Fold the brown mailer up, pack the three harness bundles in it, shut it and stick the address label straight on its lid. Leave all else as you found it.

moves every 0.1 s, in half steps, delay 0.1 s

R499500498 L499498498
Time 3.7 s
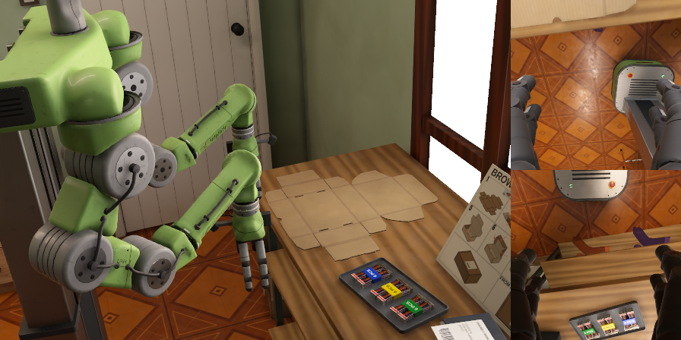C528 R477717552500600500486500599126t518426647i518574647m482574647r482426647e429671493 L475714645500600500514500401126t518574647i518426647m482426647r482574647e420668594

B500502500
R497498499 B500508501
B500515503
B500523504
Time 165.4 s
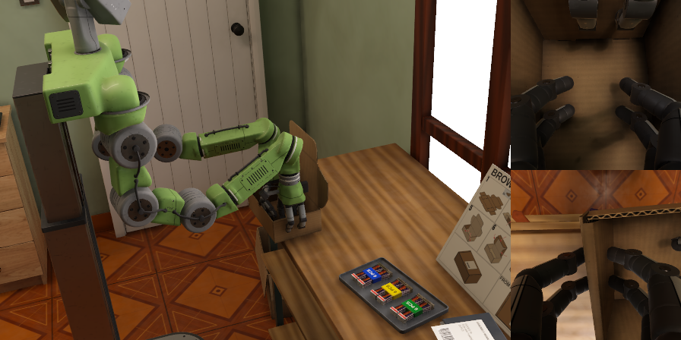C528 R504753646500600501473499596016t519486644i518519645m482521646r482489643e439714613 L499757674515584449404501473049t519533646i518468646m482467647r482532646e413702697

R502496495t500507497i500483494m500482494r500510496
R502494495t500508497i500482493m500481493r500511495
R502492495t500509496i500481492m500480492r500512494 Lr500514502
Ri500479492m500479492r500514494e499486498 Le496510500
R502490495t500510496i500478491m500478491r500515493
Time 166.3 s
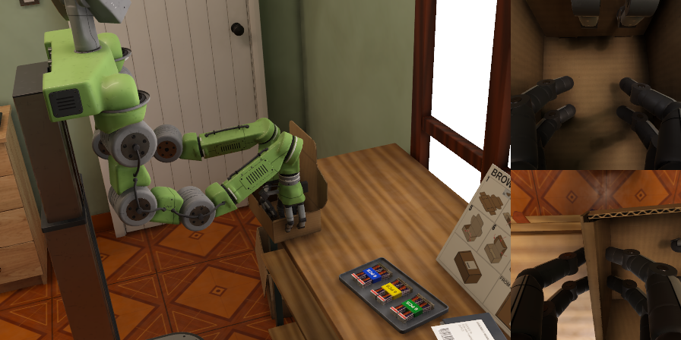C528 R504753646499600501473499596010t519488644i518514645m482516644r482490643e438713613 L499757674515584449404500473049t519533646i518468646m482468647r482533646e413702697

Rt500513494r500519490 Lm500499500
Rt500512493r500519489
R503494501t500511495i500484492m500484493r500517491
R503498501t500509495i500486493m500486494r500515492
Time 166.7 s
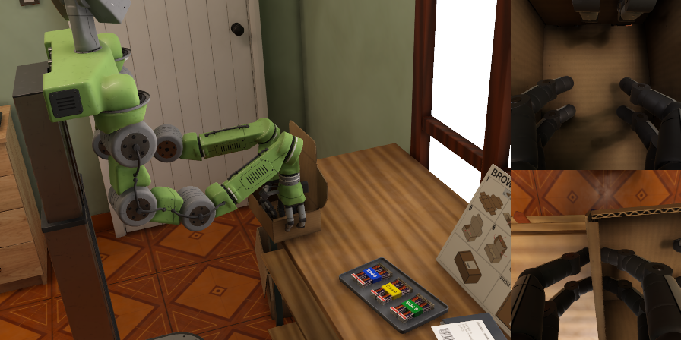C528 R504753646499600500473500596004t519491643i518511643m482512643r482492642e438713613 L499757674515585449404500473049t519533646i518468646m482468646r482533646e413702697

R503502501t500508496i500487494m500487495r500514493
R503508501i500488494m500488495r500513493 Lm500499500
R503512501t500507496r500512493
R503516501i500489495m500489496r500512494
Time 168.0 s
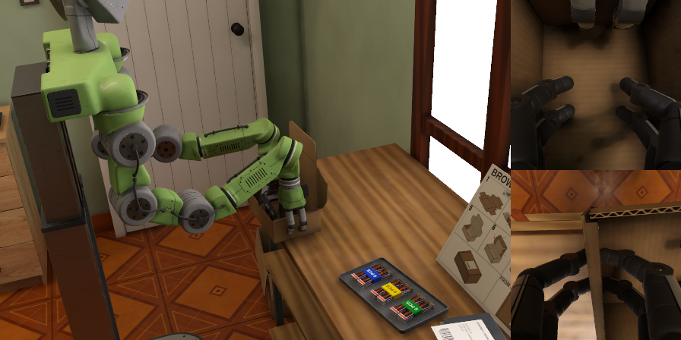C528 R504756646501600501473499596005t518490643i518510642m482512642r482492642e438715613 L498757674515584449404501472049t519533646i518468646m482467647r482532646e413702697

R497510499 L491502500r500519501
R497502499i500488495m500487495r500511495 L493482499i500498500m500497500r500519501
R499502498 L495458504
R497502499r500512495 L496438511m500500499r500493500e499490503
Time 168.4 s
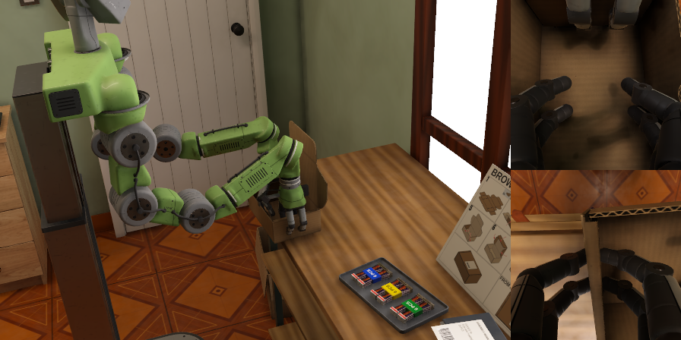C528 R505756646500600501473499596005t518489643i518510642m482512642r482492642e438714613 L497753674514585449404500473053t519535646i518465646m482464647r482550648e412701697

Rt501508496 L491422519502506499500m500501500r500486499e505494506
R497502499 L491412528503510497500t500497500i500503500m500503500r500501499e513490509
R501502502e503494501 L494428536506520493500t500492500i500508500m500508500r500502499e519484513
R505502502500502500500 L497452541509530491500t500488500i500511500m500512500r500498499e526480514
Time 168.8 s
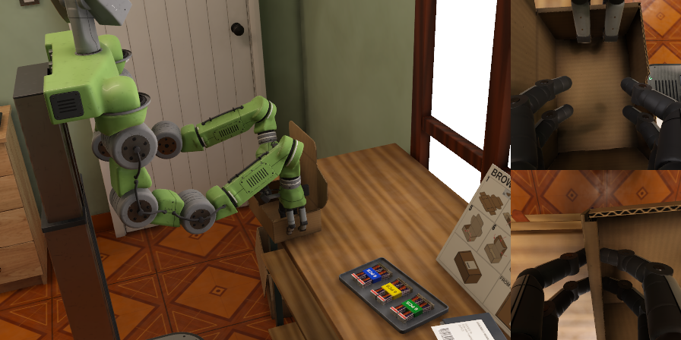C528 R505756646500600501473499596005t519489643i518510642m482512642r482492642e438714613 L496737680513585450402503480048t519532647i518468646m482467647r482545647e413699699

R513502505500504500500 L499474540510536489500t500495500i500505500r500488500
R521502508500504500500 L500486538510536489500t500495500i500505500m500505500r500488500
R527502510500506500500 L502492537510534489500i500503500m500502500r500488500
R529502511500506500500 L501496535508534490500m500501500r500488500
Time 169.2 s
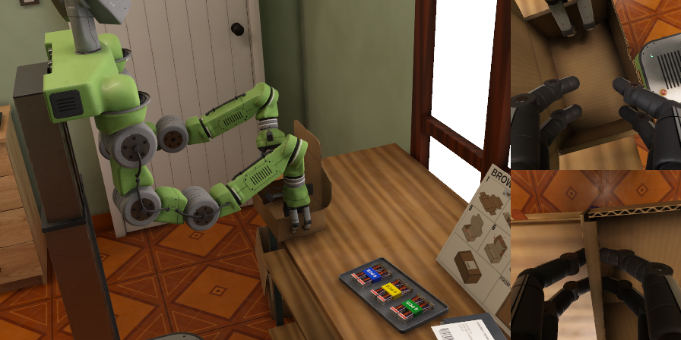C528 R509756647500600501476499597005t519489643i518510642m482512642r482492642e442713614 L496733689508588453401513507032t519524647i518475646m482476646r482533647e418696701

R530502513500506500500 L498498534510534489500t500498499i500503499m500503499r500497499
R532502512500506500500 L498498534510534489500t500492498i500511497m500512497r500491498
R528502509500506500500 L500498533510534489500t500500501i500500501m500500501r500496500
R524502509500506500500 L501496535510534489500t500498500i500504500m500503500r500494500
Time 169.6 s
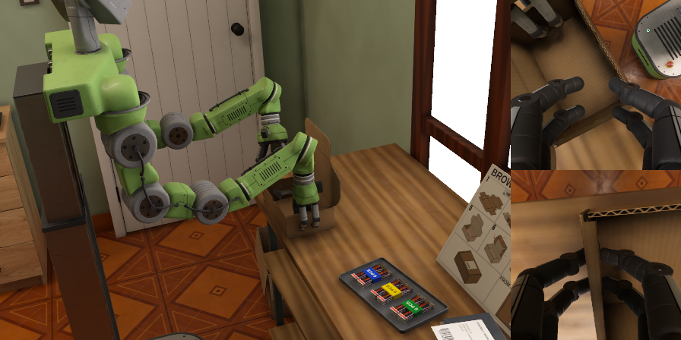C528 R516756650500600501480500598005t519489643i518510642m482512642r482492642e448710617 L496733696504591458407519533020t519519646i518482645m482483645r482524646e421694704

R516502506 L500496533510534489500t500504501i500495501m500494501r500499501
R510502502e508500503 L500496533510534489500e510484508
R503502501e505504502 L498498534510534489500i500496501m500496501e508478507
Re503500503 L498496534510534489500e508482507
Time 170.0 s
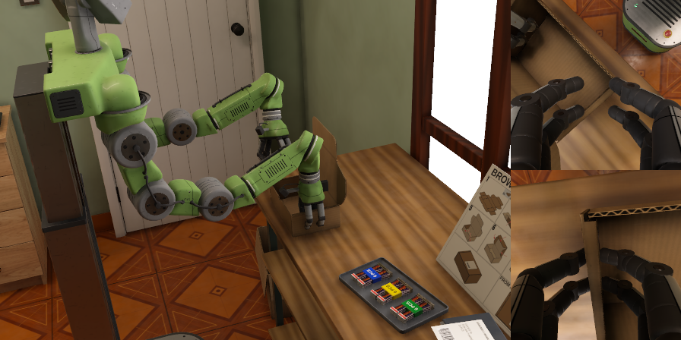C528 R519756651500600500481500598005t519489643i518510642m482512642r482492642e450710618 L497732704502593464421524556028t519522646i518478646m482478646r482523646e423691705

Re503500501 L500498533510534489500t500501500e508490507
Re503502501 L500496533512534488500e506492508
L498498534510534489500e505494506
Re503502501 L500496533510534489500e503494507
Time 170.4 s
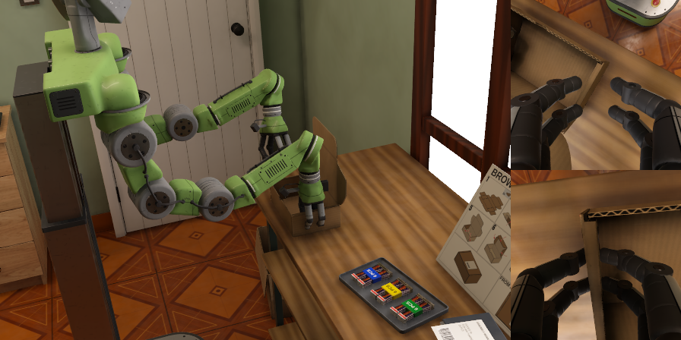C528 R519756651501600500481500598005t519489643i518510642m482512642r482492642e451710618 L497732712502595470440525576030t519523646i518477647m482477647r482523646e424689707

L500496533510534489500e503502507
L498496534510534489500e503504507
L499498531510532489500e501502506
L500498529510530489500e501500506
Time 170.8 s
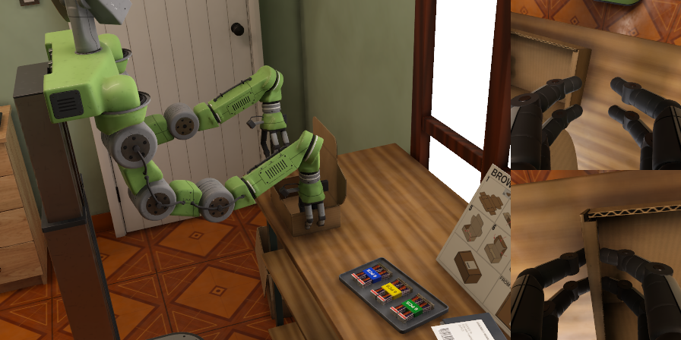C528 R519756651501600500481500598005t519489643i518510642m482512642r482492642e451710618 L497732719503597476463523590030t519523646i518477647m482477647r482523646e424689709

L499498522507524492500e503502505
Re501494502 L499498516505516496500e503508505
L497498508503508497500e502508504
hold
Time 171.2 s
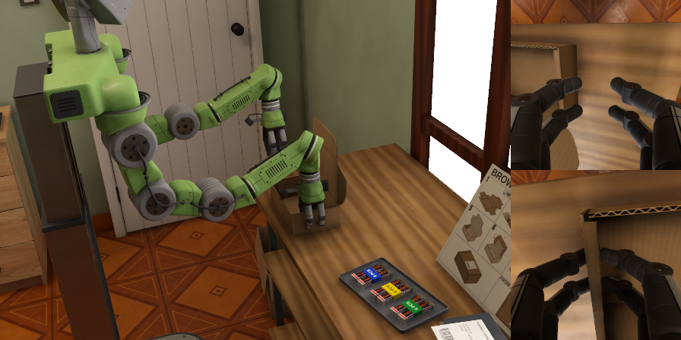C528 R519756651501600500481500598005t519489643i518510642m482512642r482492642e451710618 L497731723505598480477521595030t519523646i518477647m482477647r482523646e424690709

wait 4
L499500498
L501500497
hold
Rt499508497i501488495m501487495r501512494
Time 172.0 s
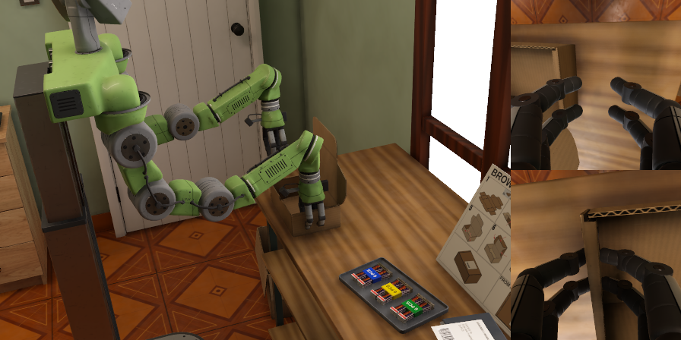C528 R519756651501600500481500598005t519489643i518510642m482512642r482492642e451710618 L497732723505598480477521595030t519523646i518477647m482477647r482523646e424690709

hold
hold
Rt500508496i501488495m501487495r501512494 B503497500
Ri501488495m501487495r501512494 B512488501
Ri501488494m501487494r501512494 B523477501
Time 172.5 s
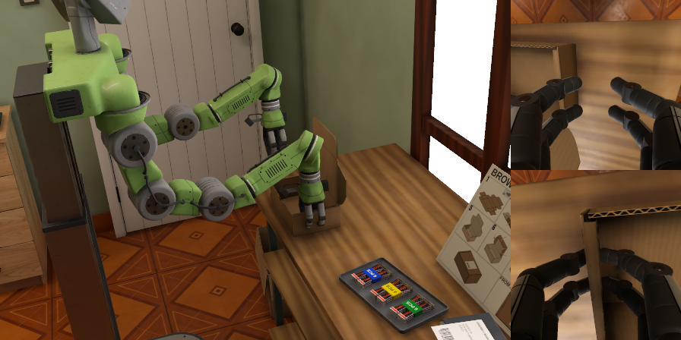C528 R520756650501600500481500598005t518489643i518510643m482512643r482492642e453710617 L498731723505598479477521595030t519523646i518477647m482477647r482523646e427691708

Ri501488494m501487494r501512494 B531469502
Ri501488494m501487494r501512494 B532469501
Ri501488494m501487494r501512494 B525475501
Ri501488495m501487495r501512495 B513487500
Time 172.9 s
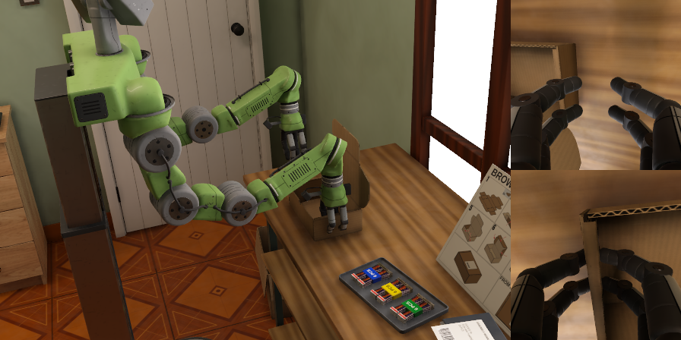C528 R538756641500600501481499598004t518490643i518510642m482512642r482492642e469709609 L516732713504598480476520595030t519523646i518477647m482477647r482523646e442690700

L484494508
hold
hold
Ri501487494m501487495r501513494
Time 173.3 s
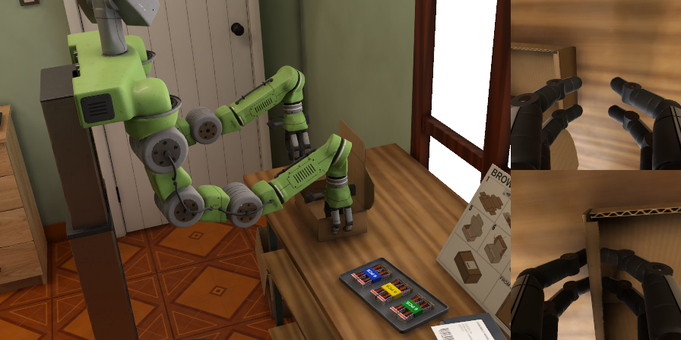C528 R536756642501600500481500598005t518489643i518510643m482512643r482491642e469710608 L514731714505598480476521595030t519523646i518477647m482477647r482523646e442691699

Ri501488494m501487494r501513493
Ri501488494m501487494r501513493
Ri501488494m501487494r501512494
Ri501488495m501487495r501512495
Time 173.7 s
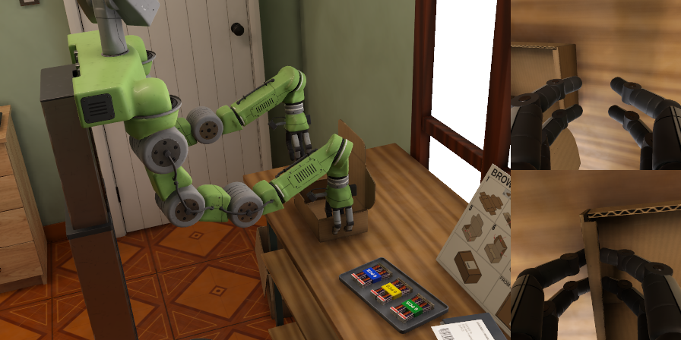C528 R538756641500600501481499598005t518489643i518510642m482512643r482492642e469710608 L516732713505598480476521595030t519523646i518477647m482477647r482523646e442690699

Ri501488495m501487495r501512495
R497498499t500507497i501489495m501488495r501511495
Rt500503499i500495498m500495498r500505498
Rt500499500i500500499m500501500r500500499
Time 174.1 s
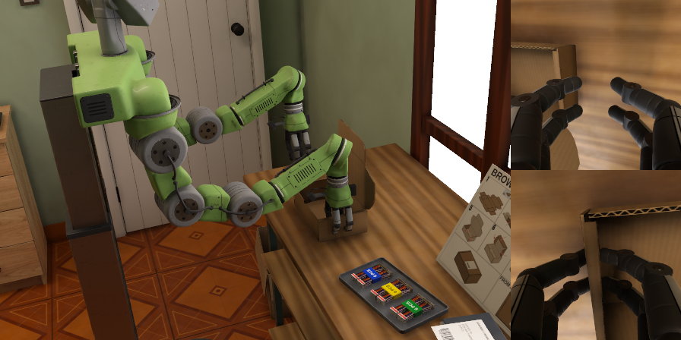C528 R538756641500600500481500598005t518489643i518510642m482512643r482491642e469710608 L515732713505598480476521595030t519523646i518477647m482477647r482523646e442690699

Ri500501500r500499500
Rt500498500i500501500m500501500r500499500
Rt500498500i500502500m500502500r500498500
Rt500497500i500503500m500503500r500497500
Ri500503500m500503500
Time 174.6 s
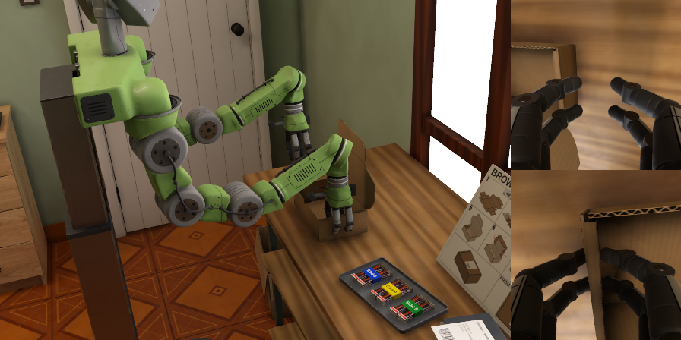C528 R537756641500600500481500598010t518486644i518512643m482515643r482489642e469710608 L515732713505598480476521595030t519523646i518477647m482477647r482523646e442690699

Rt500497501i500504501m500503501r500496501
Rt500495502i500506503m500504502r500493503
Rt500494502i500506503m500504503r500492503
Ri500505503m500504503r500493503
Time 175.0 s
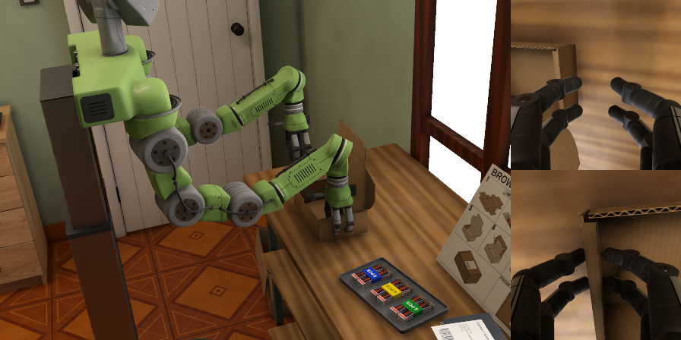C528 R537756641500600500481500598020t518482645i518518644m482518644r482483644e469710608 L515732713505598480476521595030t519523646i518477647m482477647r482523646e442690699

Rt500497501i500504501m500503501
R502480499500498500500m500502501r500497501
R506456499500496500500t501498500i500503500m500502500
R511428495500492500500t501493500i500507500m500508500r500492500
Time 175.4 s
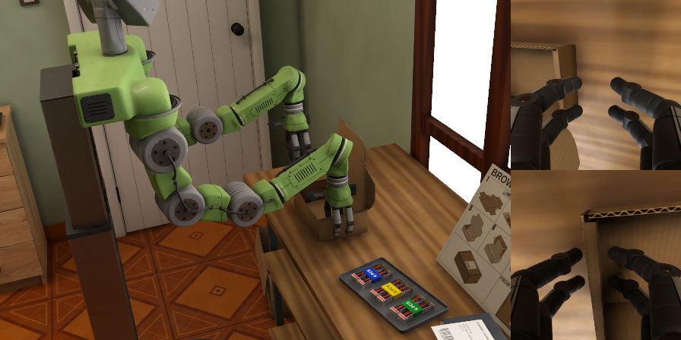C528 R538753641500600500480500598028t518478646i518522646m482522646r482478646e470707609 L515732713505598480476521595030t519523646i518477647m482477647r482523646e442690699

R515408491500490500500t500487500i500513500m500513500r500487500
R520416462t500485500i500515500m500516500r500484500
R523444426498496501500t500496500i500503500m500503500r500497500
R525470402t500499500i500502500m500502500r500498500
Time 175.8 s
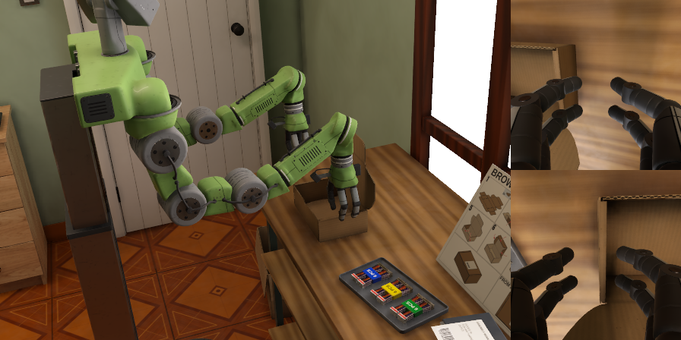C528 R542737636500600500475500597055t518464646i518535646m482535647r482465646e474698606 L515732713505598480476521595030t519523646i518477647m482477647r482523646e442690699

R526482393500496500500t500499500i500502500m500501500r500498500
R523494392500492500500m500503500r500497500
R521506393500486500500
R518516397498482501500
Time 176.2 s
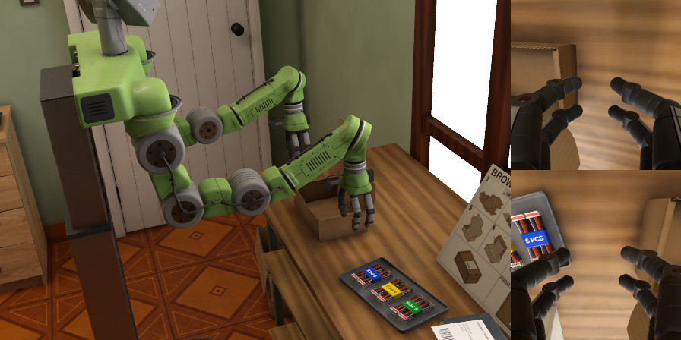C528 R548734614500600501470499595057t518464646i518536646m482536647r482464646e476697597 L515732713505598480476521595030t519523646i518477647m482477647r482523646e442690699

R515522400497482499500
R512520417499484498500
R509516439500486500500
R503508463
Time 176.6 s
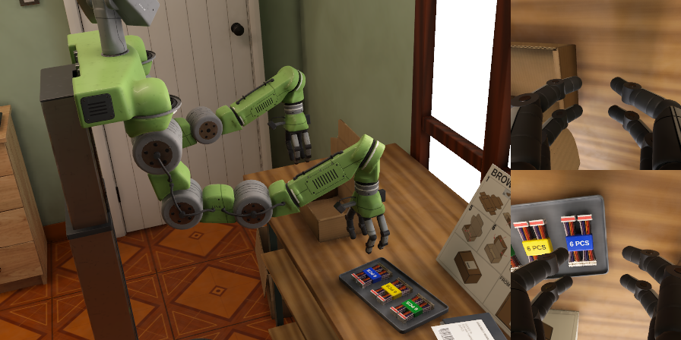C528 R551738594500600501458499591058t518463646i518537646m482537647r482463646e478701590 L515732713505598480476521595030t519523646i518477647m482477647r482523646e442690699

Re487462495
R497498499499500498500
hold
hold
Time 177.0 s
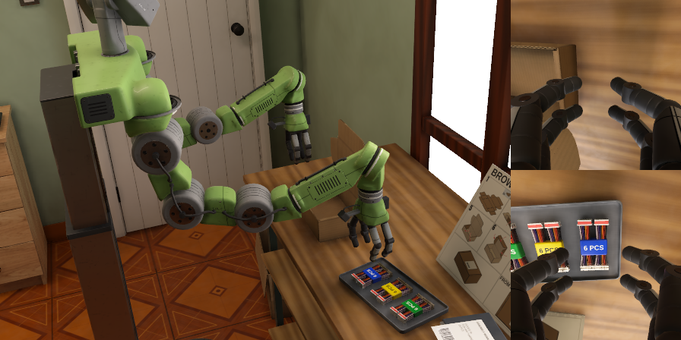C528 R551739591500600500456500590058t518463646i518537646m482537647r482463646e478702589 L515732713505598480476521595030t519523646i518477647m482477647r482523646e442690699

R499524498
R501548497e497522499
R502558495500502500500
R502558495
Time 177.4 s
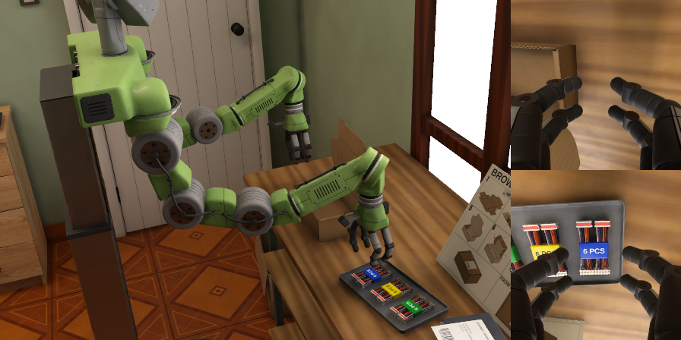C528 R552746591500600500456500590058t518463646i518537646m482537647r482463646e478705589 L515732713505598480476521595030t519523646i518477647m482477647r482523646e442690699

R500548496
R499538498
R497534499
R496530500
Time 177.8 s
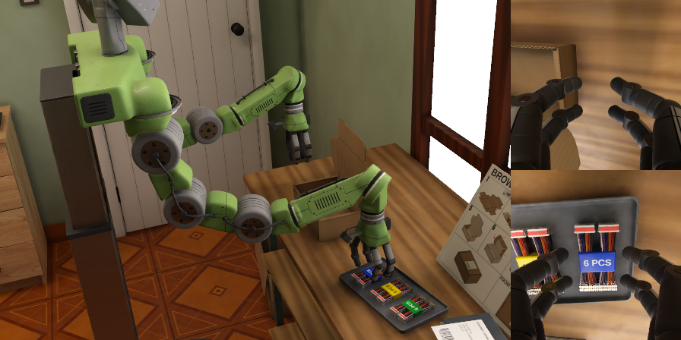C528 R552756590500600500457499590058t518463646i518537646m482537647r482463646e477710588 L515732713505598480476521595030t519523646i518477647m482477647r482523646e442690699

R498516501
R498504501
hold
Rt500502500i500497500m500497500r500503500
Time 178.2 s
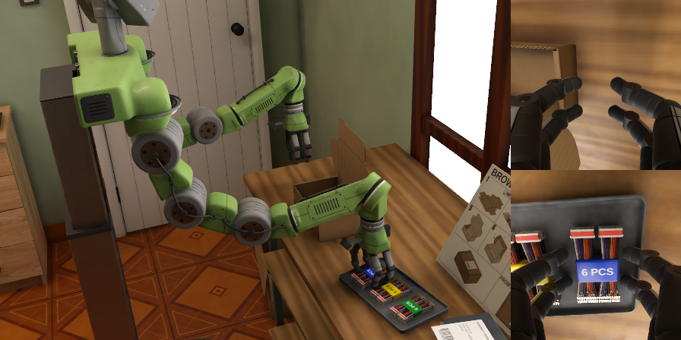C528 R552760590500600500457500590058t518463646i518537646m482537647r482463646e476711589 L515732713505598480476521595030t519523646i518477647m482477647r482523646e442690699

Rt500508500i500492500m500492500r500508500
Rt500502500i500499500m500498500r500502500
Rt500504500i500493499m500493499r500507499
Rt500508498i500486497m500486497r500514497
Rt500514497i500479495m500479495r500521495
hold
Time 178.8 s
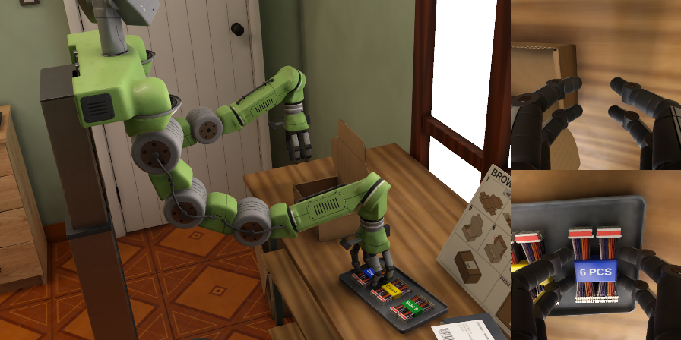C528 R552760590500600500457500590048t518468646i518532646m482532646r482468646e476711589 L515732713505598480476521595030t519523646i518477647m482477647r482523646e442690699

Ri500482496
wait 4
R497476499
R498448501
R497422503
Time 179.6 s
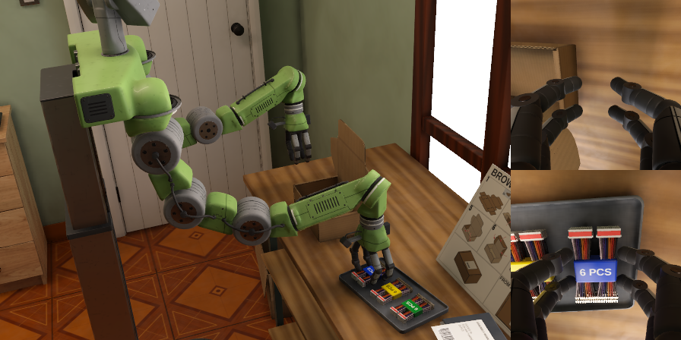C528 R552755590500600500457500590048t518468646i518532646m482532646r482468646e477709589 L515732713505598480476521595030t519523646i518477647m482477647r482523646e442690699

R494410511500502500500
R488416536500508500500
R479432565498512501500
R473456585498516501500
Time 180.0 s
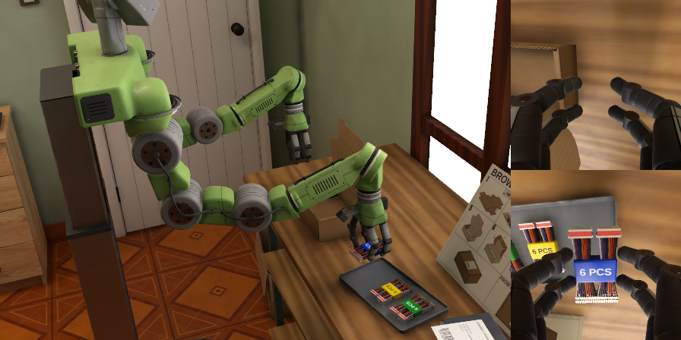C528 R550738597501600500461500592048t518468646i518532646m482532646r482468646e477699592 L515732713505598480476521595030t519523646i518477647m482477647r482523646e442690699

R471474595501516502500
R471484599503516501500
R471486599503514501500
R471490599500510500500
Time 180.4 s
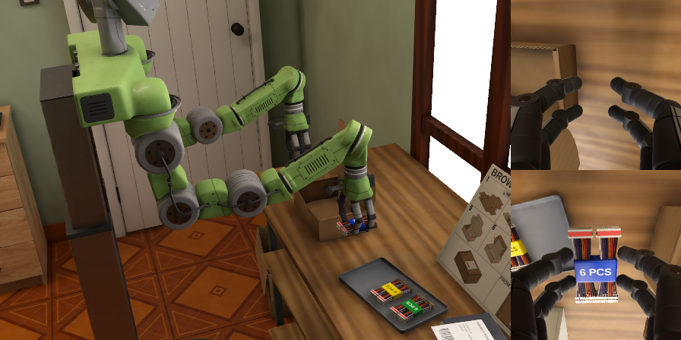C528 R544734618500600500472500596048t518468646i518532646m482532646r482468646e473695600 L515732713505598480476521595030t519523646i518477647m482477647r482523646e442690699

R472494601500506500500
R474496600
R476498599
R476498599
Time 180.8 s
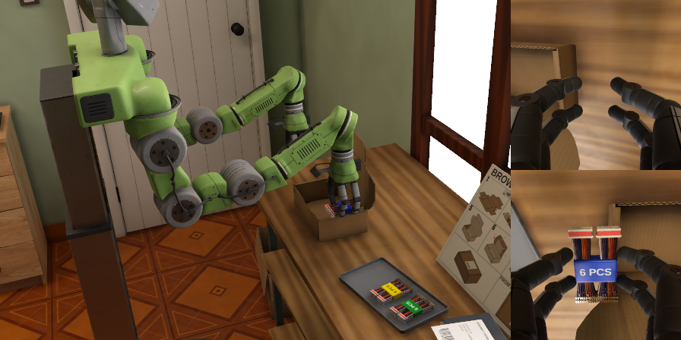C528 R539733640500600499475501597048t518468646i518532646m482532646r482468646e472692609 L515732713505598480476521595030t519523646i518477647m482477647r482523646e442690699

R475498602
R476498599
R476498599
R476500599
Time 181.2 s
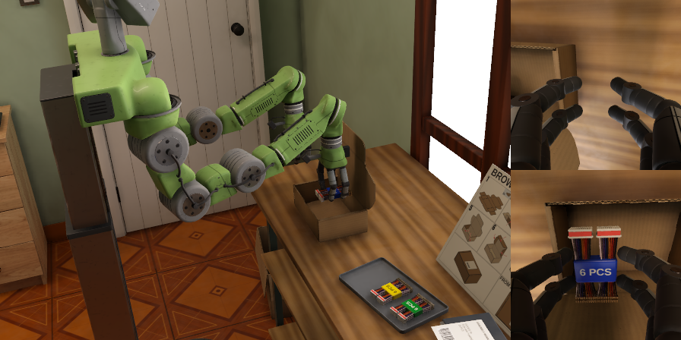C528 R534733662500600499475501597048t518468646i518532646m482532646r482468646e473688620 L515732713505598480476521595030t519523646i518477647m482477647r482523646e442690699

R477508592e503474549 Le503502501
R481532568e502494537
R488560541
R494578516
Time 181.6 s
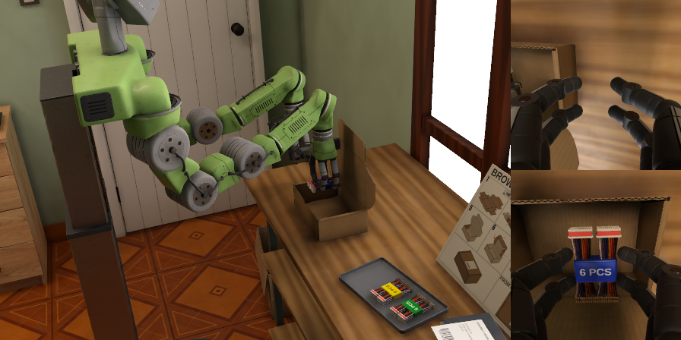C528 R531740678500600499475501597048t518468646i518532646m482532646r482468646e473688628 L515732713505598480476521595030t519523646i518477647m482477647r482523646e442691699

R499578503
R498570496
R498554496
R498540496
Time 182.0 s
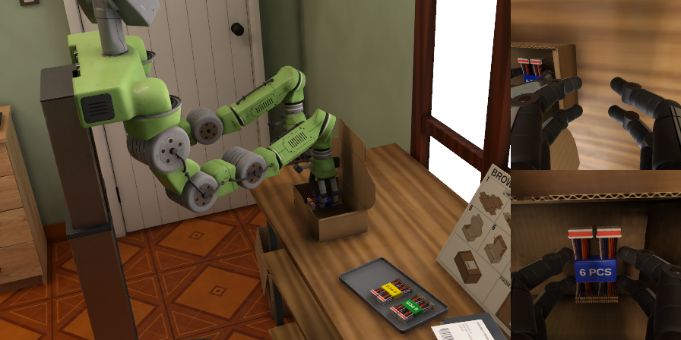C528 R531755679500600499475501597048t518468646i518532646m482532646r482468646e472694628 L515732713505598480476521595030t519523646i518477647m482477647r482523646e442691699

R500530496
R498516496
R498504496t500509498i500486497m500486497r500515497
Rt500503499i500495499m500495499r500505499
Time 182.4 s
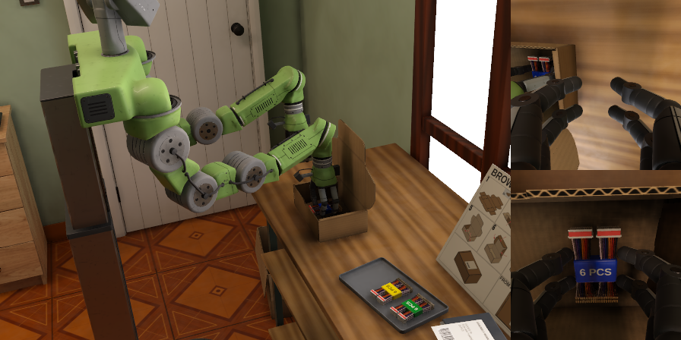C528 R531759679500600500475500597048t518468646i518532646m482532646r482468646e472696628 L515732713505598480476521595030t519523646i518477647m482477647r482523646e442691699

Rt500499500i500501500m500501500r500499500
Rt500499500i500501500m500501500r500499500
Rt500498500i500502500m500502500r500498500
Rt500498500i500502500m500502500r500498500
Rt500496500i500505500m500505500r500495500
Rm500504500r500496500
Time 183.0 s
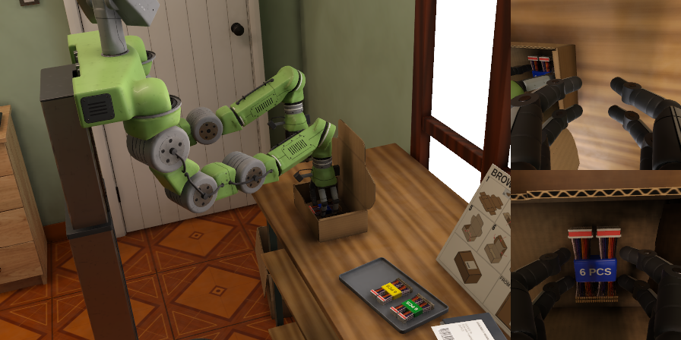C528 R531759679500600500475500597054t518465646i518535646m482535646r482465646e472696628 L515732713505598480476521595030t519523646i518477647m482477647r482523646e442691699

hold
hold
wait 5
R500498496
hold
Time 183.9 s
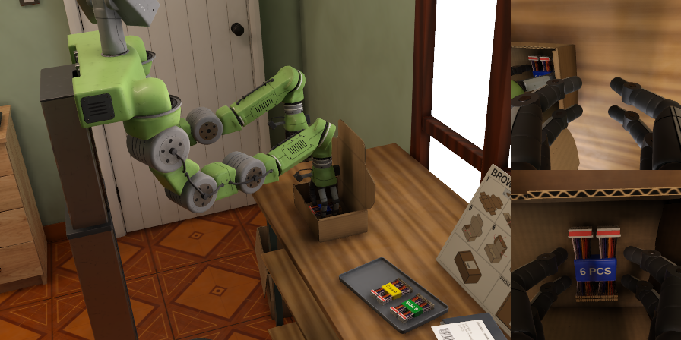C528 R531759678500600500475500597060t518462646i518538646m482538646r482462646e472696628 L515732713505598480476521595030t519523646i518477647m482477647r482523646e442691699

hold
R497500499
R497494499
R497472499
R498446496
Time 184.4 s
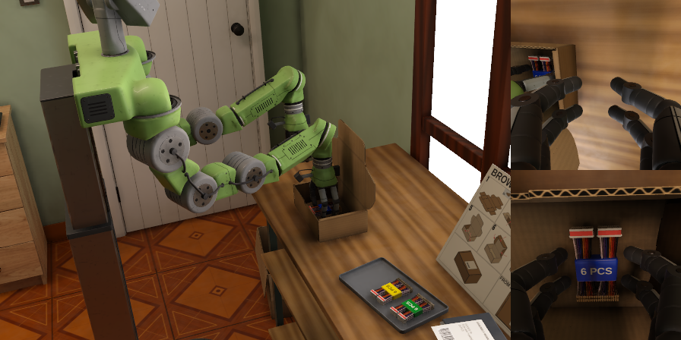C528 R531759678500600500475500597061t518462646i518538646m482538646r482462646e472696628 L515732713505598480476521595030t519523646i518477647m482477647r482523646e442691699

R498418496
R500402491t500498500i500501500m500502500r500499500
R507412464
R514438430
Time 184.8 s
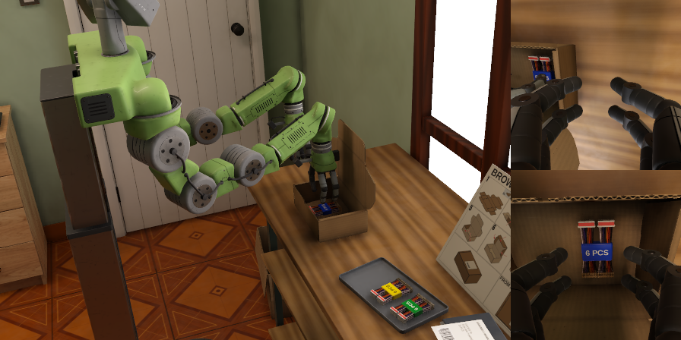C528 R531741677501600500475500597062t518461646i518539646m482539646r482461646e472688626 L515732713505598480476521595030t519523646i518477647m482477647r482523646e442691699

R520468405
R523488392
R524498390e501518445
R524500390e501518449
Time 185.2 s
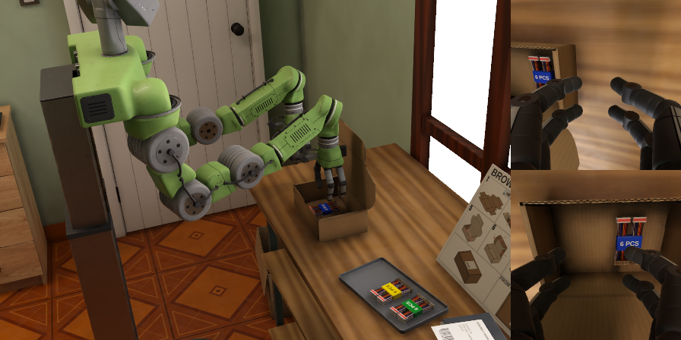C528 R536735657501600500475500597063t518460646i518539646m482540646r482461646e471689615 L515732713505598480476521595030t519523646i518477647m482477647r482523646e442691699

R524500390e501514451
R522498391e505508454
R522500391e507510457 Le503498501
R525500392500498500500e511510457 Le503496501
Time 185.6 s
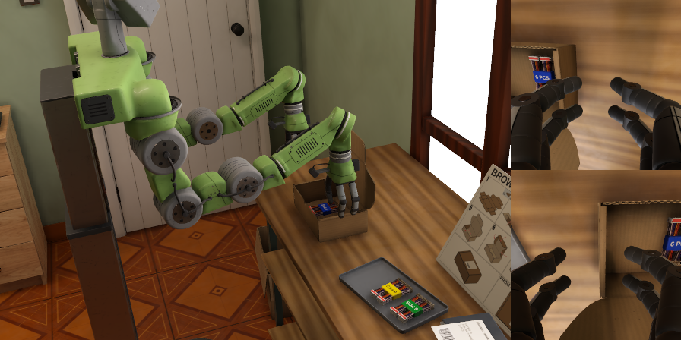C528 R541735634500600500475500597063t518460646i518539646m482540646r482461646e471692604 L515732713505598480476521595030t519523646i518477647m482477647r482523646e442691699

R527504393498494501500
R532504393498492501500
R534504394498488501500
R535506395499486498500
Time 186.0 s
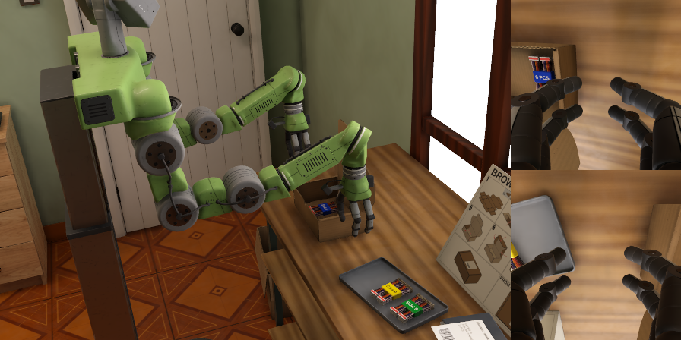C528 R547736610499600501470499596063t518460646i518539646m482540646r482461646e475693595 L515732713505598480476521595030t519523646i518477647m482477647r482523646e442691699

R536506397499484498500
R536506397499484498500
R535506400499486498500
R532506403499488498500
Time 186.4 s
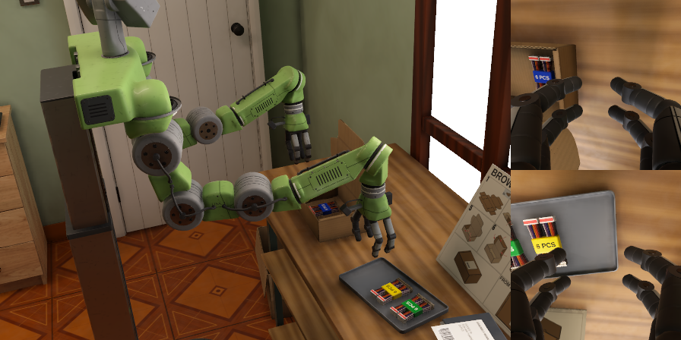C528 R556738588500600501459499591063t518460646i518539646m482540646r482461646e482694587 L515732713505598480476521595030t519523646i518477647m482477647r482523646e442691699

R528504423497488499500
R519502445497492499500
R507500472499496498500
hold
